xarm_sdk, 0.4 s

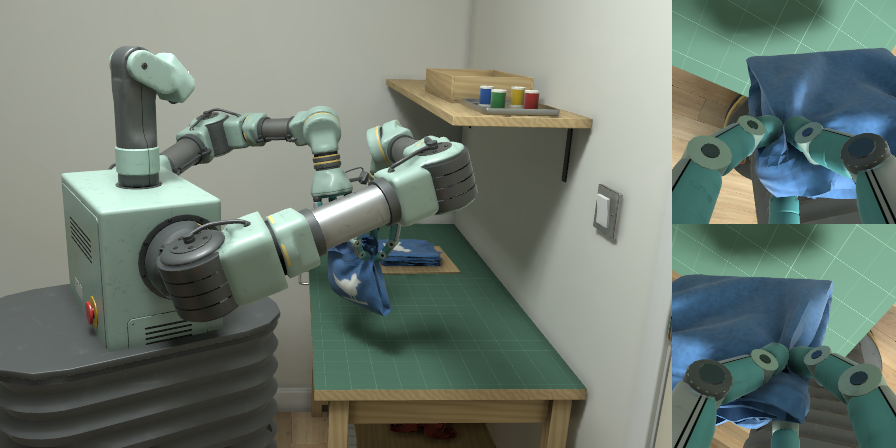R 500 34 243, 6 22 -97, -46 -86 -23, 6, tips 0 -5 148, 4 8 148, -16 10 143. L 497 164 244, 8 -23 -97, 50 -83 23, 3, tips 0 8 148, 7 -5 149, -10 -6 149. Base. Camera -249 -1009 672, 51 81 -28, 85 -52 3
right.set_servo_cartesian([500.2, 34.5, 243.2, -166.9, 2.7, -27.8])
right.set_gripper_position(34)
right.move_thumb(0.0, -4.9, 147.5)
right.move_index(3.8, 7.8, 148.1)
right.move_middle(-15.9, 10.5, 142.8)
left.set_servo_cartesian([496.7, 163.7, 243.6, 166.5, 2.9, 30.5])
left.set_gripper_position(19)
left.move_thumb(0.0, 8.3, 148.3)
left.move_index(7.3, -4.8, 149.2)
left.move_middle(-10.3, -5.9, 148.8)
base.move(0.0, 0.0, 0.0)

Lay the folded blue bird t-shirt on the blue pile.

right.set_servo_cartesian([491.2, 48.2, 243.6, -167.0, 2.8, -34.2])
right.set_gripper_position(77)
right.move_thumb(0.0, 13.8, 136.4)
right.move_index(-16.6, -10.0, 131.9)
right.move_middle(-8.0, 4.9, 138.7)
left.set_servo_cartesian([502.0, 177.3, 244.7, 166.7, 2.7, 24.2])
left.set_gripper_position(95)
left.move_thumb(0.0, -11.6, 137.2)
left.move_index(-17.6, 10.4, 131.1)
left.move_middle(14.3, 7.9, 132.5)
base.move(0.0, -0.1, 0.0)
